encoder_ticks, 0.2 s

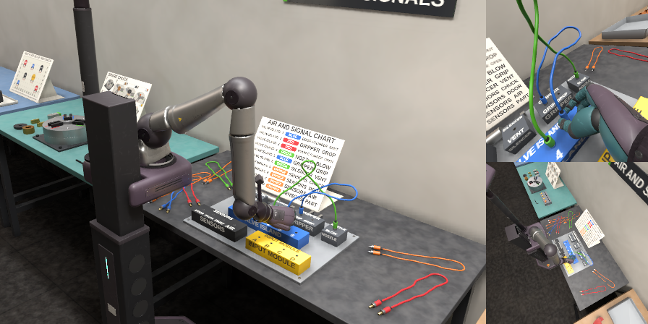R joints 75 62 -3 112 112 61 -108, 341 -341 897, 67 42 -62, 53 -85 -1, 2, tips 16 36 124, 16 61 125, 7 45 63, -10 43 56, -22 42 51. Torso joints 782. Base. Camera -830 -1183 1726, 68 61 -40, 67 -74 2
2896,2753,2013,3327,3325,2737,822,2,16,36,124,16,61,125,7,45,63,-10,43,56,-22,42,51,782,0,0,2048

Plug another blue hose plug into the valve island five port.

2896,2753,2013,3326,3324,2737,823,0,17,48,120,18,48,121,7,45,63,-11,44,55,-22,42,51,782,0,0,2048
